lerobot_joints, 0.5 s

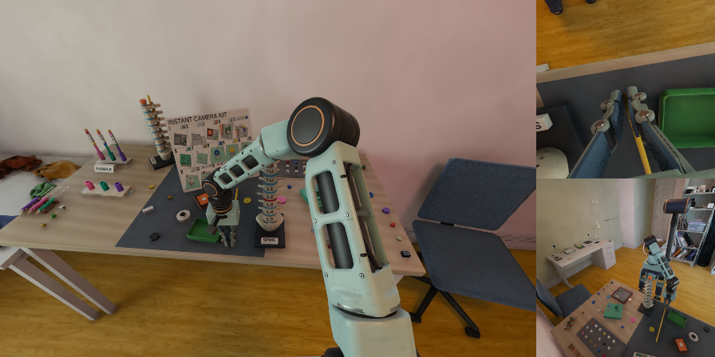R joints -3 50 39 100 -42 46 -117, 461 266 38, 0 0 -100, 0 100 0, 8. Torso joints 441. Base. Camera 6 134 702, 77 -2 -63, -2 -100 0
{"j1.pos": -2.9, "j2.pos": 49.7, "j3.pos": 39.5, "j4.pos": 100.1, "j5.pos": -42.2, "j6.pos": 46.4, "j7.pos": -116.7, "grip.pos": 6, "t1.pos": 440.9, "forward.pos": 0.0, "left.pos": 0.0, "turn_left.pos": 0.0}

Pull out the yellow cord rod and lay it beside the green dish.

{"j1.pos": -3.4, "j2.pos": 50.4, "j3.pos": 38.8, "j4.pos": 100.1, "j5.pos": -42.8, "j6.pos": 45.6, "j7.pos": -116.1, "grip.pos": 0, "t1.pos": 440.9, "forward.pos": 0.0, "left.pos": 0.0, "turn_left.pos": 0.0}
